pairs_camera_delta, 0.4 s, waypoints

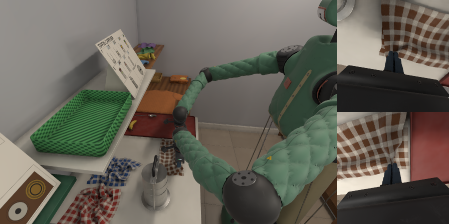R 64 184 1162, -2 84 54, 3 -54 84, 2. L 58 291 997, -2 84 55, 3 -55 84, 2. Base. Camera 827, 2 -84 -54

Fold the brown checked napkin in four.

R: position x=-4 y=+19 z=+10 rotation rx=+0.0 ry=+0.5 rz=+0.2 grip=-2 | L: position x=-4 y=+19 z=+10 grip=-1 | base forward=+0 left=+0 turn_left=+0.0
